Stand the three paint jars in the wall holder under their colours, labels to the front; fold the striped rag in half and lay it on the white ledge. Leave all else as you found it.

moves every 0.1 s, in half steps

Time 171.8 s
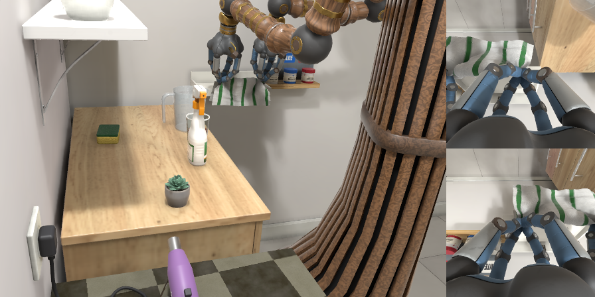C524 R548593641493597524413483545000t500495678i511500673m502513677r491504678e652522654 L506593628493597524452518414000t500510679i512504675m502491676r490496678e564541523

R477512586e493492516 L477510586
R477516586e491494516 L477514586
R477520582505500502500e489496515 L477518582505500502500
R479526578511500505500e488498512 L477526577511500505500
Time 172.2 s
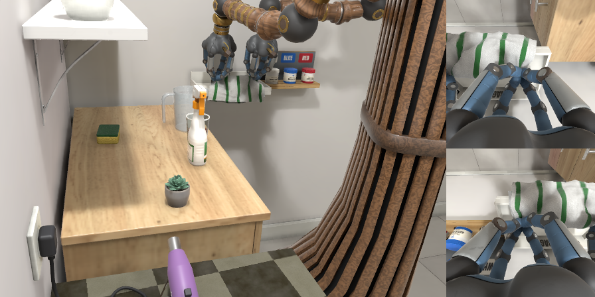C524 R542597660493597524413482546000t500495678i511500673m502513677r491504678e650521658 L500597647493597524452518414000t500510679i512504675m502491676r490496678e556529539

R480528574514498504500e489498510 L477530573515498505500
R482528564515498505500e488500508 L481528564517498505500
R485524554515500506500e490500507 L485524553517498505500
R489520539513500506500 L490520537514500504500
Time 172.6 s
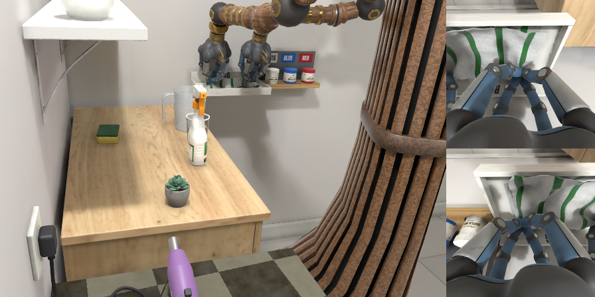C524 R537603675490594533413476543000t500495678i511500673m502513677r491504678e647521660 L495603662490594533452524416000t500510679i512504675m502491676r490496678e552520548

R494512524511500505500 L491512525511500505500
R498506510 L496506509
hold
hold
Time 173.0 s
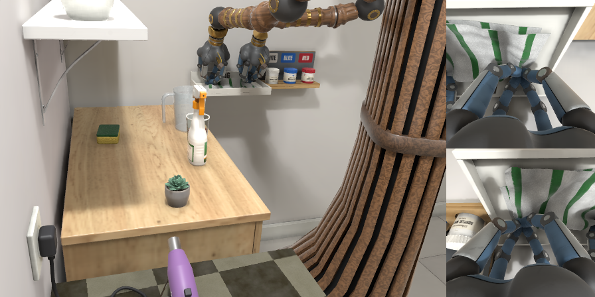C524 R536605679489592538414472542000t500495678i511500673m502513677r491504678e647522659 L494605666488592537451527417000t500510679i512504675m502491676r490496678e551519550

hold
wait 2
R502498496
L500496496
hold
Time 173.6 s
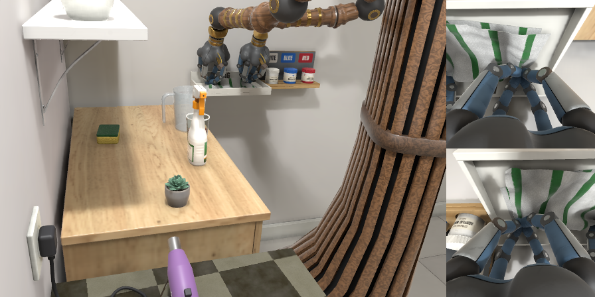C524 R536605679488592538414472542000t500495678i511500673m502513677r491504678e647522659 L494605666488592537451527417000t500510679i512504675m502491676r490496678e551519549

R502496496
hold
hold
hold
R502498496t500523482i477500483m498467474r536496470 L504498495t500475481i472496478m498531475r535504471
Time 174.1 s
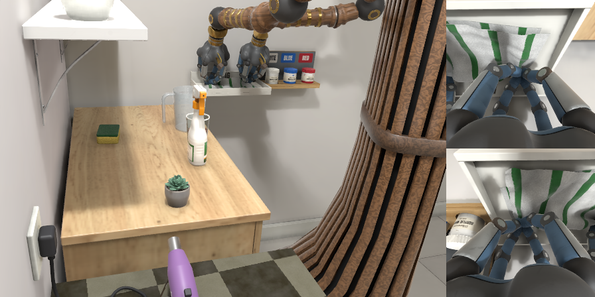C524 R536605679488592538414472542000t500495678i511500673m502513677r491504678e647522659 L494605666488592537451527417000t500510679i512504675m502491676r490496678e551519549

R501498494t500506492i491500494m498484488r517496486 L505498493t500490491i487496491m498514489r517504486
R502496490t500486500i508500503m498505499r493496497 L504496491t500510499i506496501m498492500r494503498
R504494491t500483502i514501506m498513502r484497501 L504494491t500515500i513496504m499483503r485503501
R504490491t500482503i516502508m498517505r482498502 L505490489t500516501i516495505m499481504r484503502
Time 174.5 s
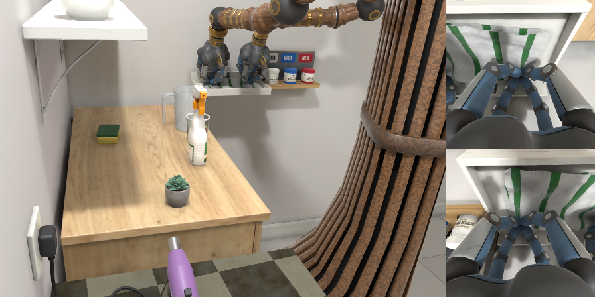C524 R536605677488592538414472542012t500484677i517499675m501515675r486500676e647522659 L494605665488592537451527417013t500518677i516501675m500485675r485499676e552520548

R504484491t500490502i509501505m499511504r488500503 L505484489t500509501r488501503
R504476491i503500501 L502476490t500502501i504499502m500495502r496500501
R504468491 L503468488m500500501
R505456485e501490512 L506458485i499501500
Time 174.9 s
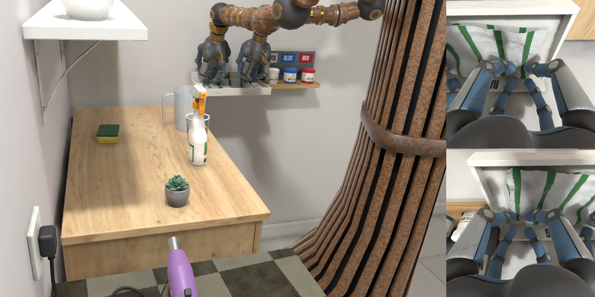C524 R537600676488592538414472542033t500474679i526500679m500526679r474500679e648521659 L495600663488592537451527417034t500526679i527499679m500473679r474500679e553523545

R506446481 L508446482
R507436475 L509434475
R509432469 L509430469501500498500
R512432464e501492507 L510432463
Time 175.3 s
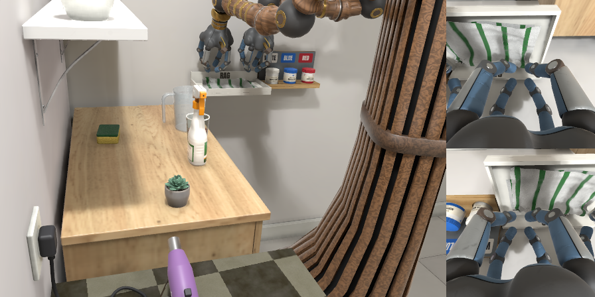C524 R538587671488592538414472542033t500474679i526500679m500526679r474500679e650520660 L496587658488592538451528417032t500526679i526500679m500474679r474500679e556528540

R513438460 L512440459
R513452462 L510452463
R510466467499500497500 L509464469e511510490
R506478476 L508478477
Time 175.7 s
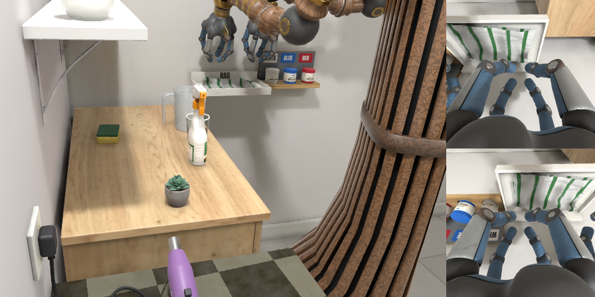C524 R541576663488592537414472542033t500474679i526500679m500526679r474500679e650519660 L498576651489592538451528417032t500526679i526500679m500474679r474500679e558532535

R502488486 L506488487
R503496493 L503494493
hold
hold
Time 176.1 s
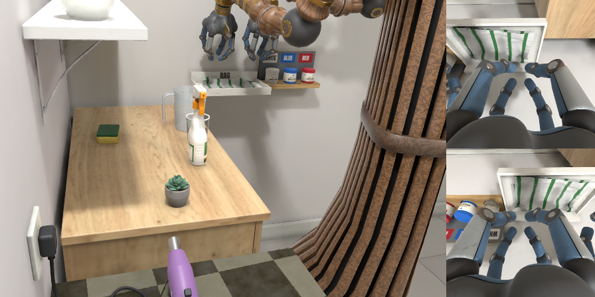C524 R541575662489592537413473542033t500474679i526500679m500526679r474500679e650519660 L499575649489592538451528417032t500526679i526500679m500474679r474500679e559533535

hold
hold
hold
hold
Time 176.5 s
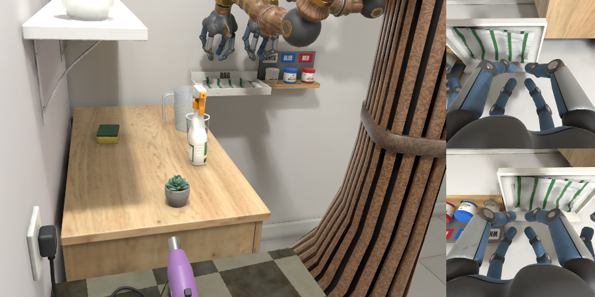C524 R541575662489592537413473542033t500474679i526500679m500526679r474500679e650519660 L499575649489592538451528417032t500526679i526500679m500474679r474500679e559533535

hold
hold
hold
hold
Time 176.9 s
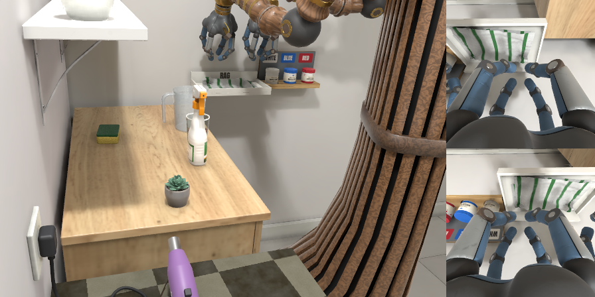C524 R541575662489592537413473542033t500474679i526500679m500526679r474500679e650519660 L499575649489592538451528417032t500526679i526500679m500474679r474500679e559533535

done
